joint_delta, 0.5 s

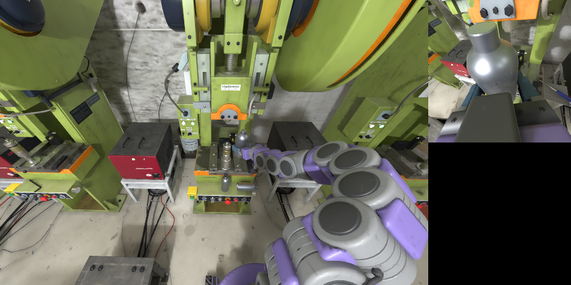R joints 8 9 21 31 -56 -8 -6, 649 -1 361, 83 37 -43, 40 -92 -1, 68. Torso joints 176. Base. Head 0 42. Camera 55 139 919, 74 0 -67, 0 -100 0

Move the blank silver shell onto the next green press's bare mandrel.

R346518549448416527592490 B500500500
